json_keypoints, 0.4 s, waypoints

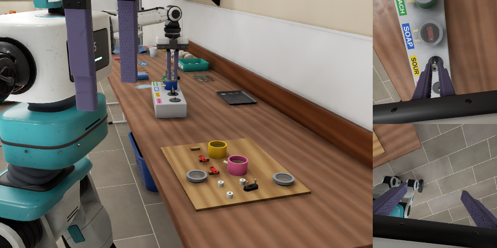R 357 -362 391, 0 0 -100, 0 -100 0, 128. L 148 724 138, 0 0 -100, 93 36 0, 14. Base. Camera 575 -839 531, -21 91 -35, 97 23 1
{"right": {"points": [356.8, -362.0, 511.5, 356.7, -287.9, 391.6, 356.7, -435.9, 391.4]}, "left": {"points": [147.5, 724.1, 258.5, 163.7, 729.9, 138.5, 131.5, 717.6, 138.5]}, "base": [0.0, 0.0, 0.000]}

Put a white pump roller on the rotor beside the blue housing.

{"right": {"points": [356.7, -361.9, 511.5, 356.7, -287.9, 391.6, 356.7, -435.9, 391.5]}, "left": {"points": [147.9, 724.3, 247.2, 157.6, 727.4, 127.2, 138.7, 720.2, 127.2]}, "base": [-0.3, 0.0, 0.000]}
